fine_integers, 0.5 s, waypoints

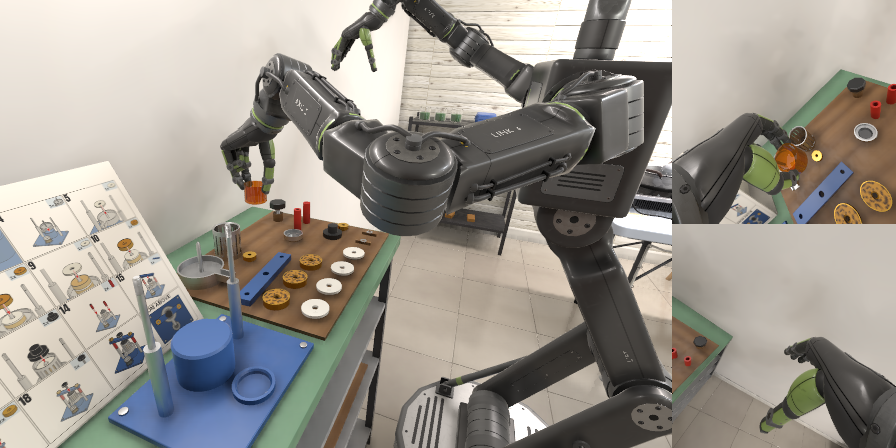R 548 -221 415, 0 0 -100, 100 0 0, 96, tips 15 -12 123, 21 106 124, 4 106 125, -13 107 122, -28 104 102. L 580 250 197, 0 -1 -100, -98 20 0, 37, tips 15 -19 124, 24 -71 125, 6 -71 125, -10 -42 56, -22 -42 51. Base. Camera 193 816 416, 32 -85 -41, -93 -37 4
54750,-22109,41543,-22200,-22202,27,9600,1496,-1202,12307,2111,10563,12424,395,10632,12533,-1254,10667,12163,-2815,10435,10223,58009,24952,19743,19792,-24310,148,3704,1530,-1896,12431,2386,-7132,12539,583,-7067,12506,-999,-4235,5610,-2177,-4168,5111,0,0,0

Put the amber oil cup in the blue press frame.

54727,-22074,41534,-22209,-22204,32,9600,1492,-1200,12307,2112,10562,12425,393,10631,12533,-1256,10666,12164,-2816,10434,10224,48217,36798,21924,25977,-17392,61,2255,1626,-3304,12147,2293,-6400,12438,556,-6420,12337,-1046,-4187,5658,-2111,-4083,5184,0,-3,-3
